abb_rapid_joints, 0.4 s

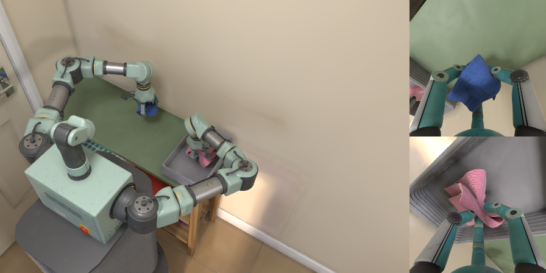R joints 84 36 -91 108 -138 100 102, 518 -149 73, 21 0 -98, -50 86 -10, 5, tips 0 -3 148, 18 12 146, -5 5 149. L joints 95 31 -96 90 128 -105 -3, 541 152 133, 0 0 -100, 9 100 0, 33, tips 0 26 146, 20 -11 146, -21 -12 146. Torso joints 311. Base. Camera -316 -561 1388, 55 26 -79, 51 -86 7
T_ROB_R: MoveAbsJ [84.4,35.7,-91.3,108.1,-138.5,100.4,101.8], vmax, fine, tool0;
T_ROB_R: g_MoveTo 5.4;
T_ROB_R: Set_thumb [0.0,-3.5,147.6];
T_ROB_R: Set_index [18.0,11.5,146.0];
T_ROB_R: Set_middle [-4.9,5.4,148.9];
T_ROB_L: MoveAbsJ [95.4,30.6,-95.5,90.4,127.7,-105.2,-2.5], vmax, fine, tool0;
T_ROB_L: g_MoveTo 32.9;
T_ROB_L: Set_thumb [0.0,26.1,146.3];
T_ROB_L: Set_index [20.2,-11.5,146.1];
T_ROB_L: Set_middle [-20.7,-12.3,146.2];
Set_torso [311.3];
Set_base [0.0,0.0,0.0];

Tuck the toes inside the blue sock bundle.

T_ROB_R: MoveAbsJ [80.8,36.9,-92.4,113.7,-139.2,101.4,105.7], vmax, fine, tool0;
T_ROB_R: g_MoveTo 5.7;
T_ROB_R: Set_thumb [0.0,11.0,139.5];
T_ROB_R: Set_index [5.5,3.3,139.9];
T_ROB_R: Set_middle [13.1,-7.5,136.2];
T_ROB_L: g_MoveTo 32.8;
T_ROB_L: Set_thumb [0.0,25.9,146.3];
T_ROB_L: Set_index [19.7,-11.5,146.1];
T_ROB_L: Set_middle [-20.5,-12.3,146.2];
Set_base [0.0,0.1,0.0];
